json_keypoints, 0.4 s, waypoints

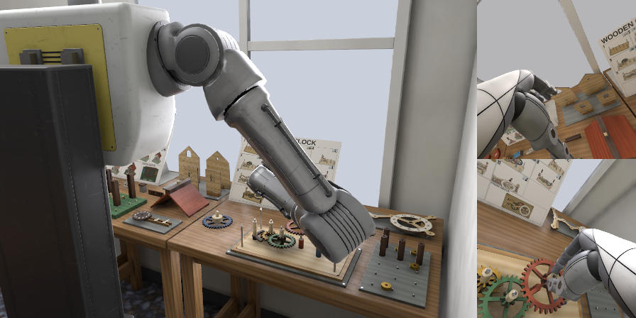R 454 -361 113, 2 -1 -100, 86 -51 2, 1, tips 17 38 134, 18 62 135, 7 49 68, -12 47 60. L 649 202 370, 0 0 -100, -100 0 0, 104, tips 9 10 133, 25 -112 135, 6 -113 135, -11 -113 131. Base. Camera -565 -525 607, 90 32 -29, 33 -94 -2
{"right": {"points": [451.4, -359.5, 233.0, 444.8, -355.6, 112.8, 462.9, -366.4, 113.3], "thumb": [16.5, 38.1, 133.6], "index": [17.9, 61.8, 134.8], "middle": [7.3, 49.0, 67.6], "ring": [-11.5, 47.1, 60.2]}, "left": {"points": [649.2, 201.9, 489.8, 587.1, 201.9, 369.9, 710.8, 202.0, 369.6], "thumb": [8.8, 9.9, 133.1], "index": [24.9, -112.5, 134.8], "middle": [6.5, -112.5, 135.3], "ring": [-11.4, -113.2, 131.3]}, "base": [0.0, 0.0, 0.000]}

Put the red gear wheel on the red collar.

{"right": {"points": [451.3, -359.5, 229.2, 445.3, -356.0, 109.0, 462.5, -366.2, 109.5], "thumb": [17.8, 53.4, 128.4], "index": [20.0, 47.8, 129.3], "middle": [7.3, 48.2, 68.1], "ring": [-11.6, 47.2, 60.2]}, "left": {"points": [648.9, 202.6, 489.7, 586.9, 202.6, 369.7, 710.6, 202.7, 369.6]}, "base": [-0.2, 0.7, 0.000]}
